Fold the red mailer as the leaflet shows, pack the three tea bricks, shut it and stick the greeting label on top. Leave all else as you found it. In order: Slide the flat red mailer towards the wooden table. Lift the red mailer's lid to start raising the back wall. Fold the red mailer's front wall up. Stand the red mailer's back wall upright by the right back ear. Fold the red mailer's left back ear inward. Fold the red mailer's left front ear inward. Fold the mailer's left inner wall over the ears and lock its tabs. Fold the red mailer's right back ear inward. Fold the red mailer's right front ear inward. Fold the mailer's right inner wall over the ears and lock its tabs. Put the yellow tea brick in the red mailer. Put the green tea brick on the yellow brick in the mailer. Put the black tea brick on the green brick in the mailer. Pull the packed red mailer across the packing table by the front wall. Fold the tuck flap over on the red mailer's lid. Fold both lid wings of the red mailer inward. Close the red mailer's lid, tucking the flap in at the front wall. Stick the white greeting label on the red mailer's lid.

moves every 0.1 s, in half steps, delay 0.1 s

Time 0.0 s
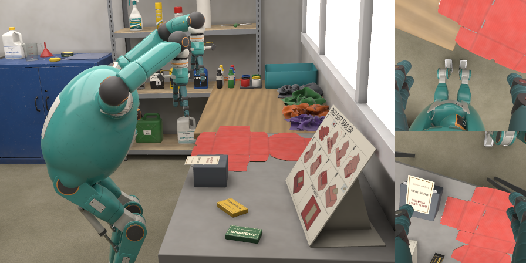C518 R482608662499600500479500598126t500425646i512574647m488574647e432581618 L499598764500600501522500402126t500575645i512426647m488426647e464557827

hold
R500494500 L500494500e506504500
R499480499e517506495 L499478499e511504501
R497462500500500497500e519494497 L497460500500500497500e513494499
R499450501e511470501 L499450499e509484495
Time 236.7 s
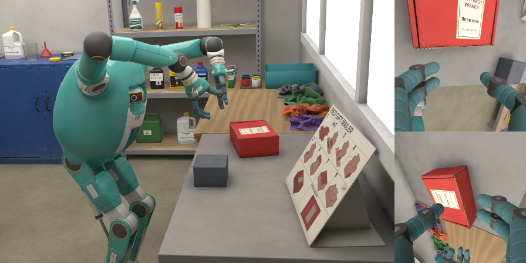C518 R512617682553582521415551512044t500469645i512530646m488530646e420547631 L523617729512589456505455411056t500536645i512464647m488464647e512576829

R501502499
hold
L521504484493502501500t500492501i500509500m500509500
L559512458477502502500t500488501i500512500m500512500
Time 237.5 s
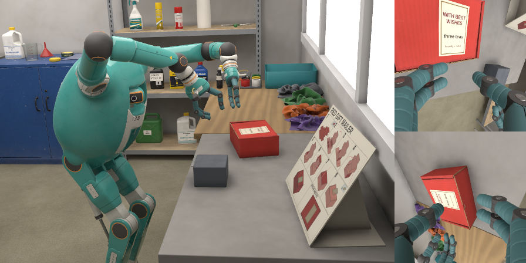C518 R512618682553583520415551512044t500469645i512530646m488530646e421547631 L539620719509580440506440421033t500525646i512476647m488475647e514584825

L591528437463500504500t500495500i500503500m500504500
L585536442466500504500i500502500
L565548458474500501500t500500501i500500501m500501500
L532560479487498501500t500501500i500501500
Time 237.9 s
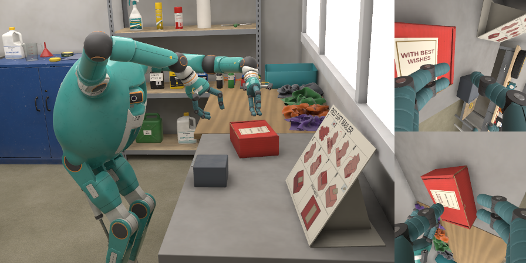C518 R512618682553582520415551512044t500469645i512530646m488530646e420547631 L558626705506561421508421440027t500522645i512478646m488478646e514599813

L510556493494498500500
L501538499
L500524500
L500520500
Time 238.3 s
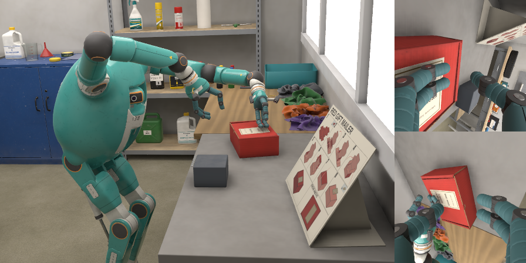C518 R512618682553582520415551512044t500469645i512530646m488530646e420547631 L562636702506556417508417445028t500523645i512478647m488478646e513607809

L500522500
L500526500i500497500
L499528499i500495501
Li500493502m500496501
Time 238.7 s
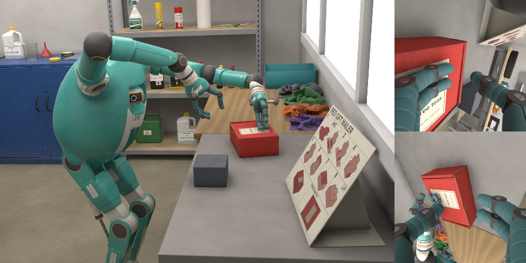C518 R511617682553582520415552512044t500469645i512530646m488530646e421547631 L563638702506555417508417445023t500523645i512483645m488481646e512608809

Li500491503m500494502
L500524497i500489503m500492502
Li500487503m500491502
Li500486503m500490502
Li500484503m500489502
Li500483503m500488502
Li500483503
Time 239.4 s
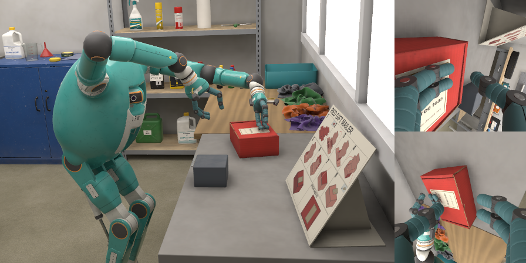C518 R511618682553582520415551512044t500469645i512530646m488530646e421547631 L563639702507556417508417444023t500523645i512484645m488482646e512608809

Li500482503m500488502
Li500482503m500488503
Li500482503
Li500482502m500488502
L497510500i500482502
L494478503501502501500i500482502
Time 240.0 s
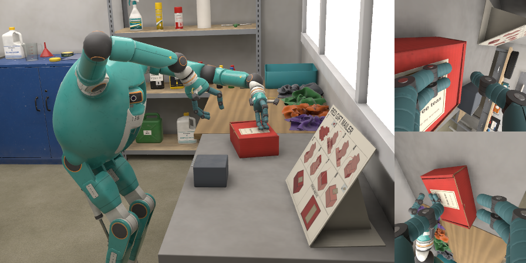C518 R511618682553582520415551512044t500469645i512530646m488530646e421547631 L563638702507556417508417445027t500523645i512480647m488478647e512608808

L479452519508500500500t500508500i500475500m500482500
L452436540519500497500t500514500i500476498m500486499
L432442556530500495500i500496498m500495498
L426454561536498495500i500506499m500501499
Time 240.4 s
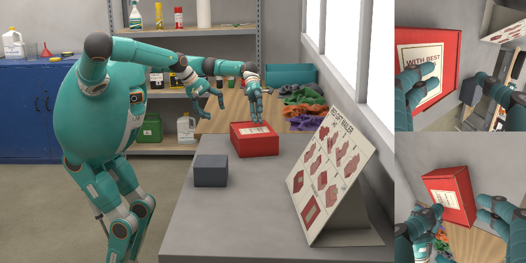C518 R512617682553582521415551512044t500469645i512530646m488530646e420547631 L555628708507564424507424436057t500532645i512454647m488461647e514600815

L426460564537498496500i500511500
L424460565538500498500m500502500
L424460565538500498500
L423458564538500498500m500501500
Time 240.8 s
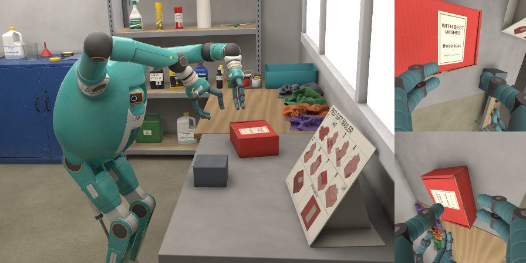C518 R512618682553582521415551512044t500469645i512530646m488530646e420547631 L539619722511582444506444418056t500536645i512463647m488463647e514584826

L441468551528502499500
L473486524514502501500
hold
hold
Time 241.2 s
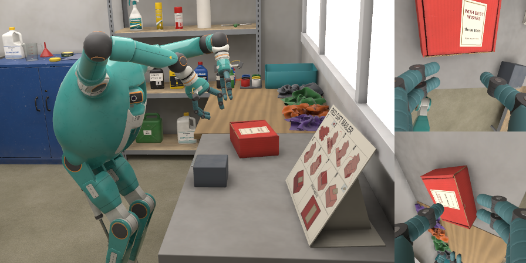C518 R512618682553582521415551512044t500469645i512530646m488530646e420547631 L529614731512590458505458410055t500536645i512464647m488464647e512574828

hold
hold
hold
L500500500
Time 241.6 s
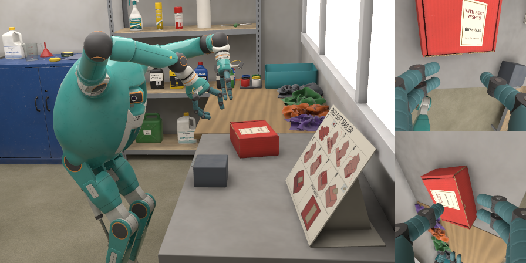C518 R512618682553582521415551512044t500469645i512530646m488530646e420547631 L529614731512590459505458409055t500536645i512464647m488464647e512574828

hold
hold
hold
hold
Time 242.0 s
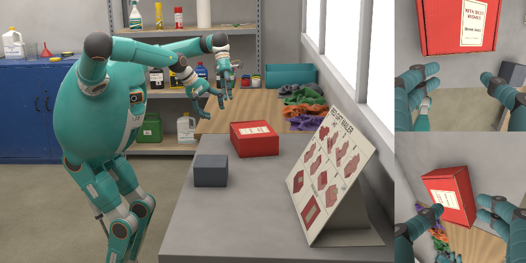C518 R512618682553582521415551512044t500469645i512530646m488530646e420547631 L529614731512590459505458409055t500536645i512464647m488464647e512574828

done
